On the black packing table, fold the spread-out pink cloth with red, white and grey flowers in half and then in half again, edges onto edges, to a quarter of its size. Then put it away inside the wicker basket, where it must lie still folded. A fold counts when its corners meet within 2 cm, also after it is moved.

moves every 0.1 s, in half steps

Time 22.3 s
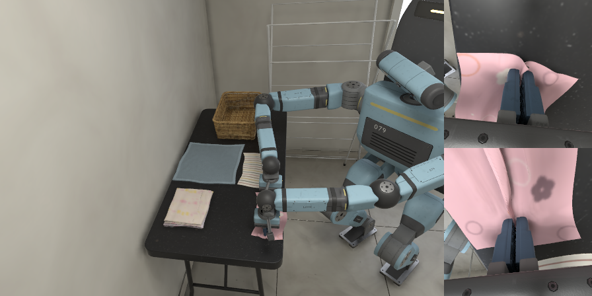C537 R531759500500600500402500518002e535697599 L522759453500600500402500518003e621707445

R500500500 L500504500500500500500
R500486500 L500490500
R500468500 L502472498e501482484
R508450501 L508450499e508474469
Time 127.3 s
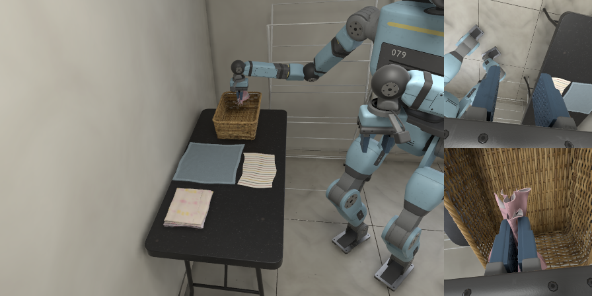C537 R507713650500600500402500518006e606685654 L585630412501600500402501518040e677605379

Re494532454
hold
hold
hold
hold
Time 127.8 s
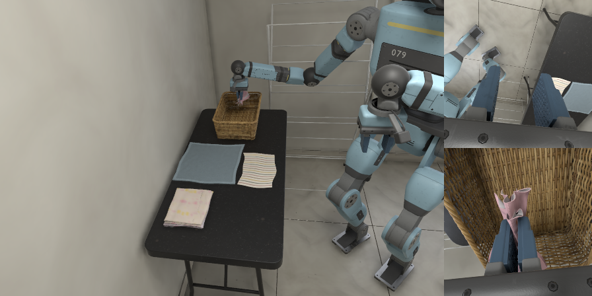C537 R507713650500600500402500518006e605689648 L585630412501600500402501518040e677605379

hold
hold
R502530499500498500500e510492514
R504564499e517482533
R504584499e518476543
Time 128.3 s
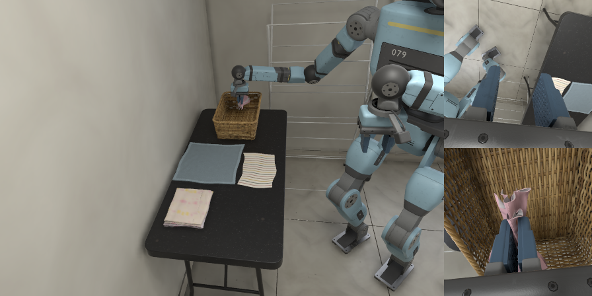C537 R508723649500600501402500517006e607687651 L585630412501600500402501518040e677605379

R504592499498500501500e512482530
R504594499e506502500
R502588499e502514483
R500574500e499516480
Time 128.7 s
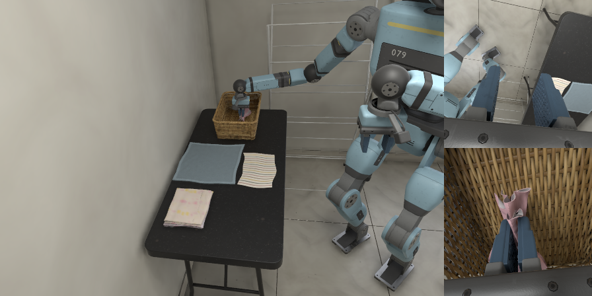C537 R508741649500600500402500518006e608686653 L585630412501600500402501518040e677605379

R498560499e497512480
R494544500
R490530501
R487522504
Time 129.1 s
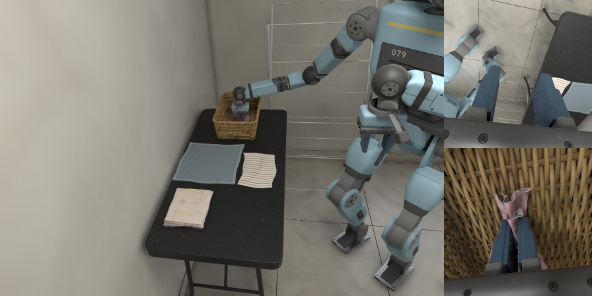C537 R507752650500600500402500518006e606688649 L585630412501600500402501518040e677605379

R487520504
R490518501
R496516501
R498512501
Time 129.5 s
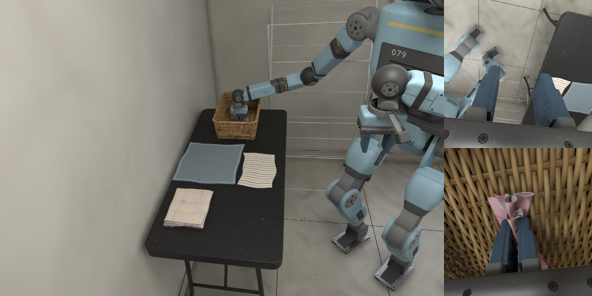C537 R505756650500600500402500517006e603688648 L585630412501600500402501518040e677605379

R500512500
hold
hold
hold
R496504499500500500510
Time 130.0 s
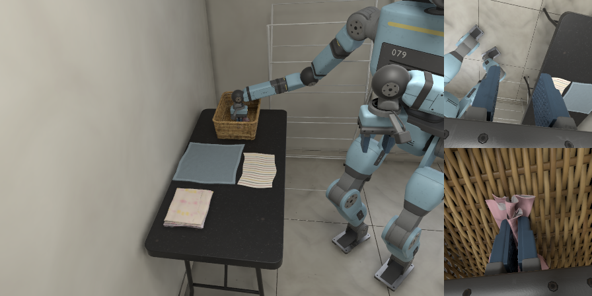C537 R505756650500600500402500517006e602688647 L585630412501600500402501518040e677605379

R490504501500500500521
R488504503
R488504503500500500520
R490502501
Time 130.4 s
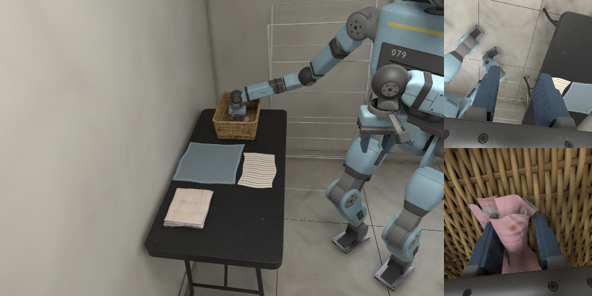C537 R502757650500600500402500517037e600687647 L585630412501600500402501518040e677605379

R490502501500500500510
R488502503
R488502501500500500510
R488502501
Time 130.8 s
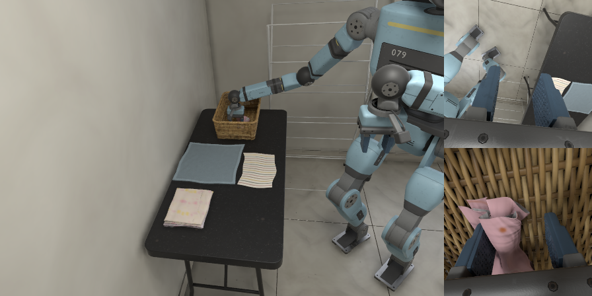C537 R500757651500600500402500517058e597686646 L585630412501600500402501518040e677605379

R490502503
R492502502
hold
hold
hold
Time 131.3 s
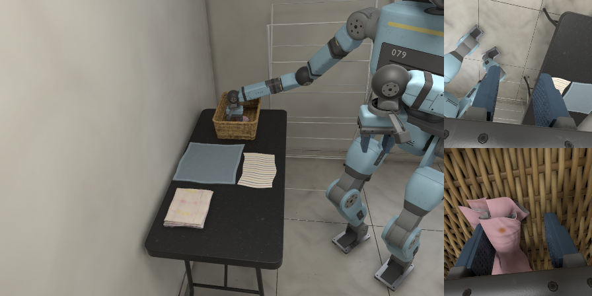C537 R499757651500600500402500517058e595686645 L585630412501600500402501518040e677605379

R500492500
R504482499501500502492
R508476500
R512476499500500500478
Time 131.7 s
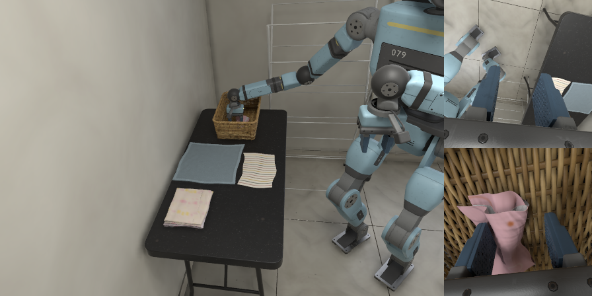C537 R500754651500600500402500517057e598686647 L585630412501600500402501518040e677605379

R514484498
R516494498500500500486
R515500496
R514502498
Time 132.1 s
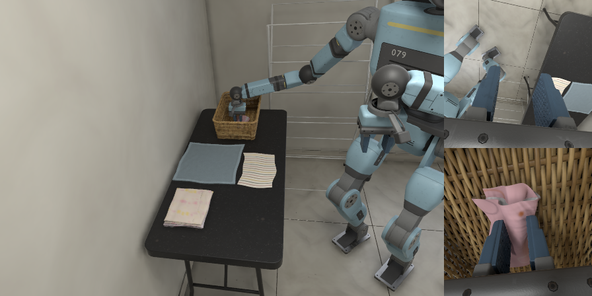C537 R502751650500600500402499517022e601686650 L585630412501600500402501518040e677605379

R508500498
hold
hold
hold
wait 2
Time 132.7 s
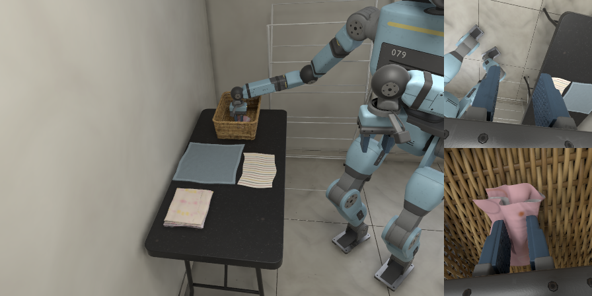C537 R504751650500600500402500517022e602686650 L585630412501600500402501518040e677605379

R500510500499500498500
R498518501
R498520501499500498500
R498518501
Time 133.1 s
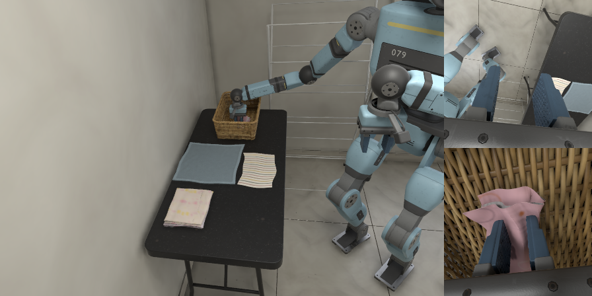C537 R504755650501600500402501517022e601686649 L585630412501600500402501518040e677605379

R498514501
R500512500500500500505
R498508501
R496504501500500500509
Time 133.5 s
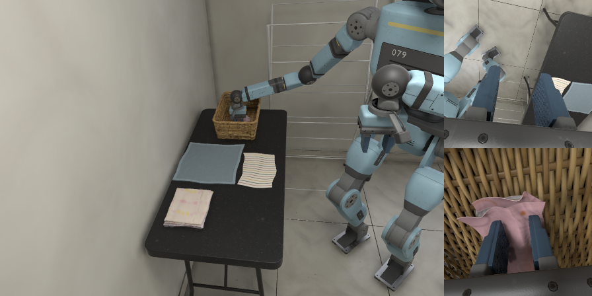C537 R503757650501600500402501517031e600686648 L585630412501600500402501518040e677605379

R494504502
R494502502500500500505
R494502502
R494502502
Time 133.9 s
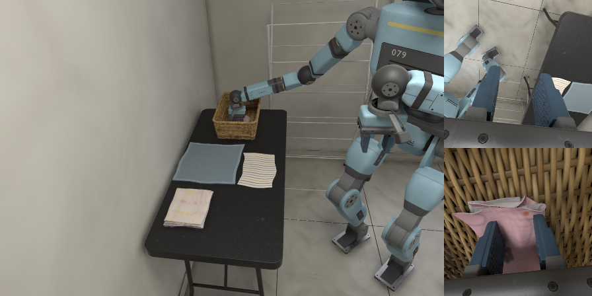C537 R502757650501600500402501517036e599686648 L585630412501600500402501518040e677605379

hold
hold
hold
R500486500
R499468498500500500517e508498508
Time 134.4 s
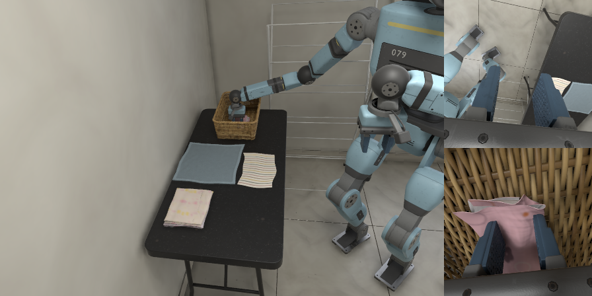C537 R502756650501600500402501517036e599686648 L585630412501600500402501518040e677605379

R502452493e511498511
R504442484501500502540e515496517
R505438472501500502532e514496515
R503440458498500501518e510500506
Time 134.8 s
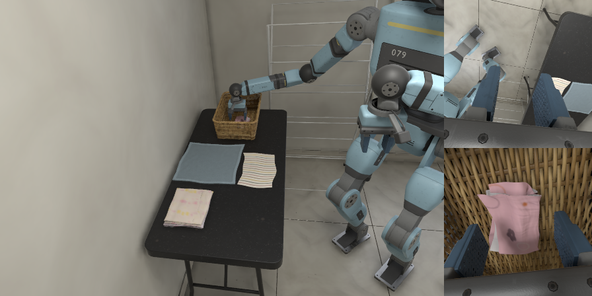C537 R502743647500600500402500517077e602685651 L585629412501600500402501518040e677605379

R500454456500500500500
R500468461
R500484477
hold
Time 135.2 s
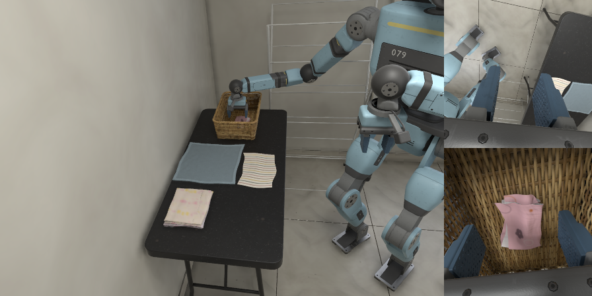C537 R503736639500600500402500517085e602685651 L585630412501600500402501518040e677605379

hold
hold
R510516522498500501493
R522536542500500500489
R523554537500500500500e521508500
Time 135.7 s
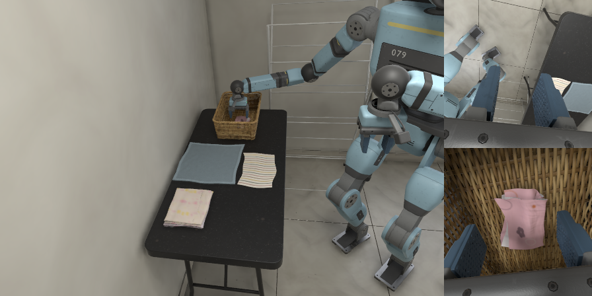C537 R504738642500600500402500517082e604685653 L585630412501600500402501518040e677605379

R517562522e514514490
R509556512e508512490
R506542507e504508491
R505522503
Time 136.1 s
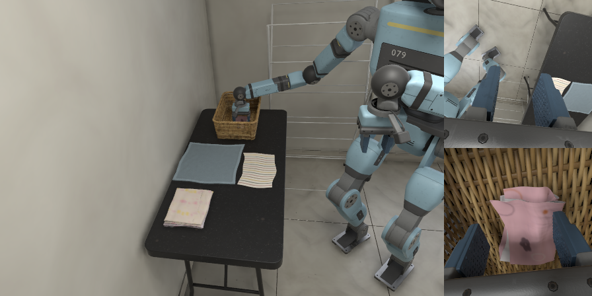C537 R508752647500600499402500517074e606687651 L585630412501600500402501518040e677605379

R502504499500500500497
hold
R500500500500500500497
hold
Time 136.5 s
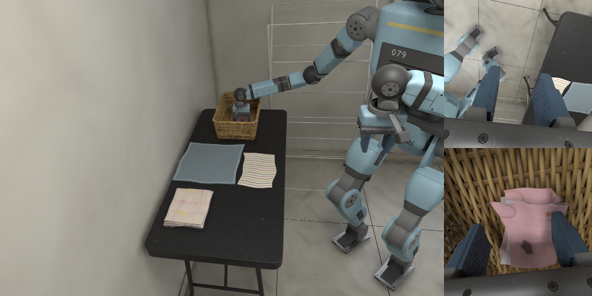C537 R508752647500600499402500517071e606688650 L585630412501600500402501518040e677605379

hold
hold
R500506500
R500512500
R500514500
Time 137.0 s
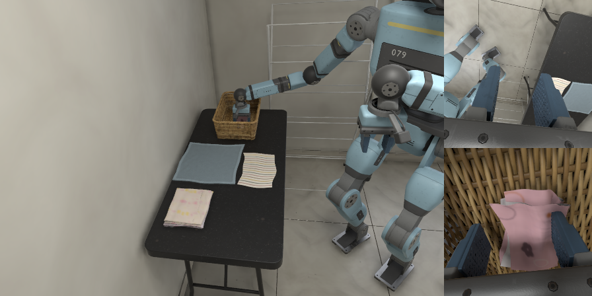C537 R508753647500600499402500517071e606688650 L585630412501600500402501518040e677605379

R500512500
R498508501
R494504502
R492502502
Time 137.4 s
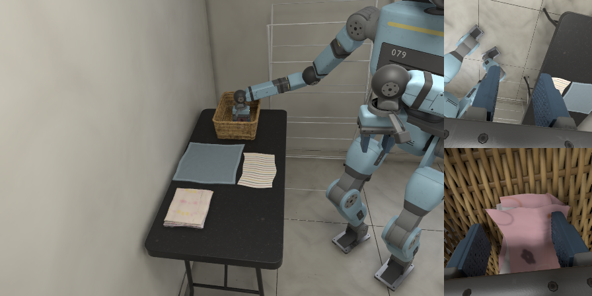C537 R508755647500600499402500517071e605688649 L585630412501600500402501518040e677605379

R490502501
R490502501
R492500502
hold
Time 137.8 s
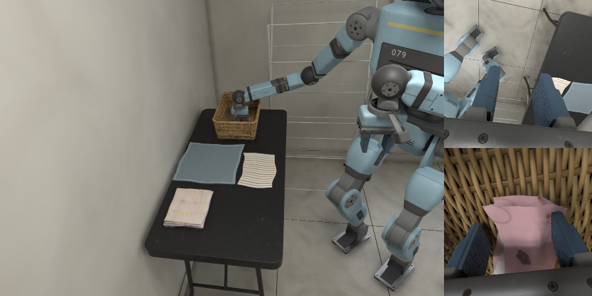C537 R506756648500600499402500517071e603687649 L585630412501600500402501518040e677605379

hold
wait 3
R498500499
R494500500
R492500502
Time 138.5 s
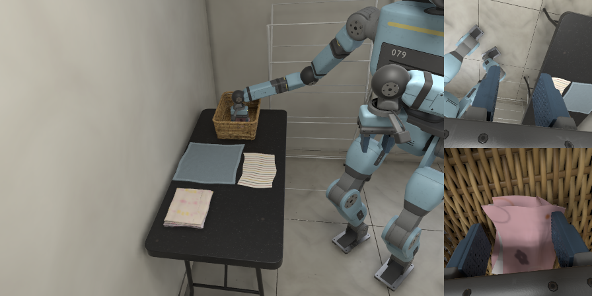C537 R505756648500600499402500517071e603687648 L585630412501600500402501518040e677605379

R494500502
R496496501
R498490501
R499482498
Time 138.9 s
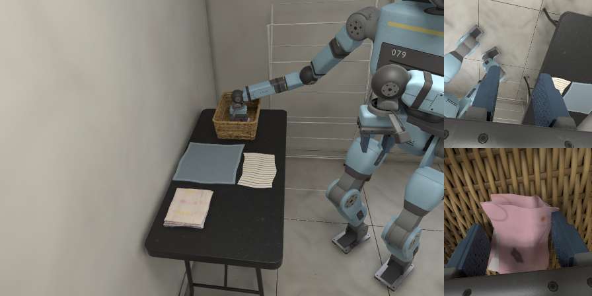C537 R504755648500600499402500517071e602687649 L585630412501600500402501518040e677605379

R499472498500500500504e505498505
R499460496e506498507
R500452492500500500509e505494511
R497444480e503492510
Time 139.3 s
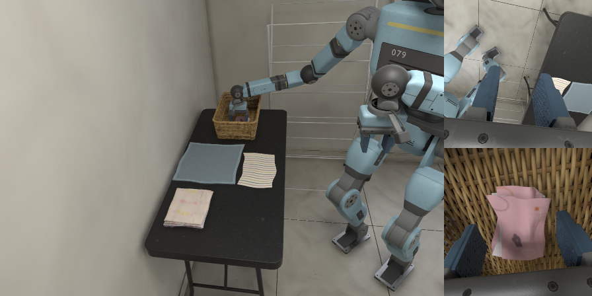C537 R504748647500600499402500517081e603686651 L585630412501600500402501518040e677605379

R493442469500500500504e497494505
R493450467e494498502
R495464468
R499482480
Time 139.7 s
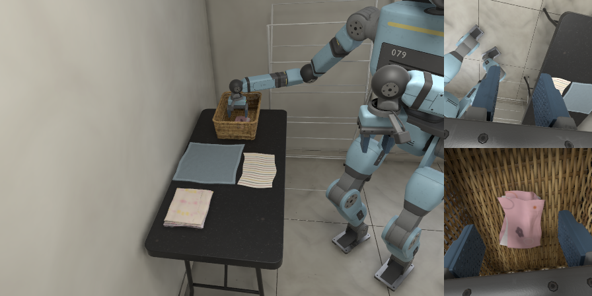C537 R503736641500600500402500517085e602685651 L585630412501600500402501518040e677605379

hold
hold
hold
R497472490
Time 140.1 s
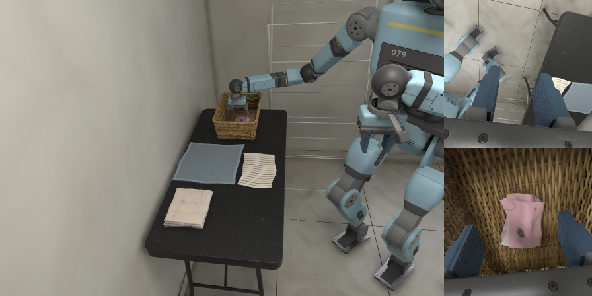C537 R503735639500600500402500517085e602685651 L585630412501600500402501518040e677605379

R494442479
R491426467e481472522
R490424457e473466524
R489428445e467460524
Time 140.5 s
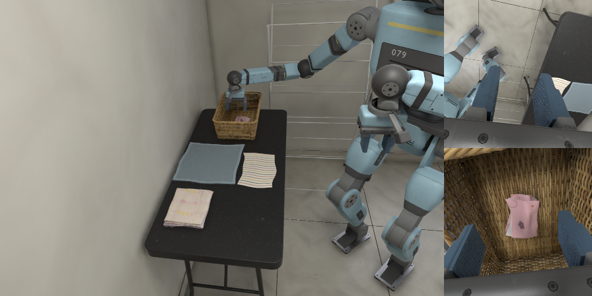C537 R501718630500600500402500517085e598680655 L585630412501600500402501518040e677605379

R488436435e463470508
R486440433e461472500
R488446433e459470501
R490456442e464478496
